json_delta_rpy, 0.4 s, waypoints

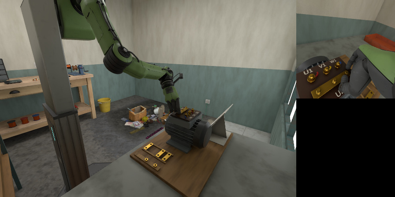R 265 -547 188, 13 -33 -93, -81 -58 10, 9, tips 17 30 107, 17 65 108, 6 44 73, -10 40 65. Base. Camera -271 -861 469, 68 66 -32, 70 -72 -1

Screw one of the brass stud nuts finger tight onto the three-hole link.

{"arm": {"position": {"x": -2.7, "y": -0.8, "z": 1.7}, "rotation": {"roll": 11.2, "pitch": 11.0, "yaw": 49.1}, "thumb": {"thumb_x": 0.1, "thumb_y": -0.1, "thumb_z": 0.0}, "index": {"index_x": -0.3, "index_y": -0.3, "index_z": -0.1}, "middle": {"middle_x": 0.0, "middle_y": 0.2, "middle_z": 0.5}, "ring": {"ring_x": 0.0, "ring_y": 0.0, "ring_z": 0.5}}, "base": {"forward": -0.1, "left": 0.0, "turn_left": 0.0}}
